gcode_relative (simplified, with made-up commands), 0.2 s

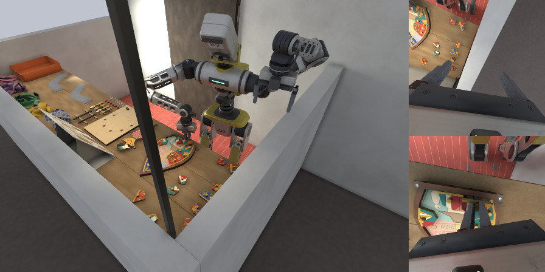R 243 -134 65, 0 0 -100, -23 97 0, 11. L 377 339 539, 0 0 -100, 0 100 0, 110. Base. Camera 1062 454 960, -65 -37 -66, -49 87 -1

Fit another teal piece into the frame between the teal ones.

T1 G91 G1 X-0.2 Y-0.1 Z-1.5 A0.0 B0.0 C0.0 S0.3
